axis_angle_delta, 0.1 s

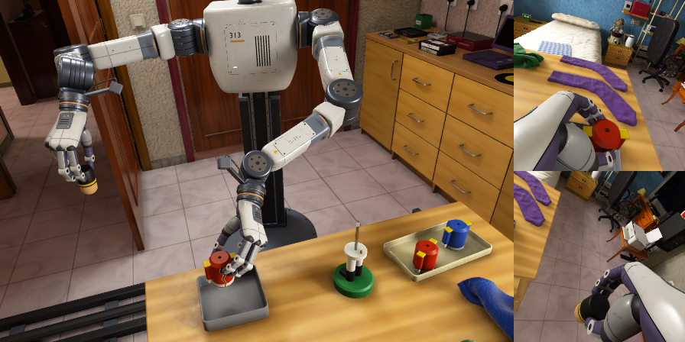R 617 -374 258, 0 0 -100, 99 -10 0, 33, tips 15 23 124, 24 70 125, 6 71 124, -10 43 56, -22 42 50. L 779 -45 119, 44 -62 -65, -81 -59 2, 41, tips 15 -17 124, 23 -73 125, 6 -73 125, -10 -43 56, -22 -42 51. Base. Camera 1350 92 697, -85 -7 -53, -4 100 -7

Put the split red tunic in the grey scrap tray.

right position: 0.0 0.0 0.0; gripper: 1.8; thumb: 0.1 1.3 -0.3; index: -0.1 -0.7 -0.2; middle: 0.0 -0.6 -0.2; ring: 0.0 0.0 0.0; little: 0.0 0.0 0.0
left position: 0.2 1.1 -3.7; rotation: -0.08 -0.01 1.00 1.6; gripper: 2.6; thumb: 0.3 -3.0 -0.8; index: -0.2 1.5 -0.4; middle: 0.0 1.3 -0.4; ring: 0.0 0.0 0.0; little: 0.0 0.0 0.0
base: 0.0 0.0 0.0
